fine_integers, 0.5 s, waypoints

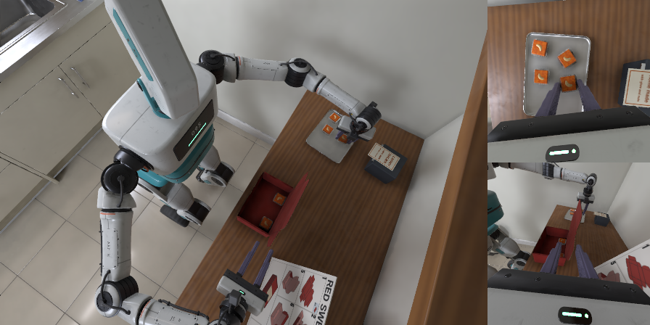R 502 -190 978, 2 91 -42, 100 0 3, 36. L 602 421 828, -1 24 -97, 100 8 0, 44. Base. Camera 446 -281 1785, -16 36 -92, 87 50 4
50169,-18992,97784,-15138,-15411,-10041,3634,60172,42057,82810,-20038,-21684,-2537,4410,0,0,0

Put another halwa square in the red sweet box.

50131,-18977,97804,-15137,-15413,-10045,3634,54209,32970,86639,-25150,-16183,-3182,4138,-16,-1,0
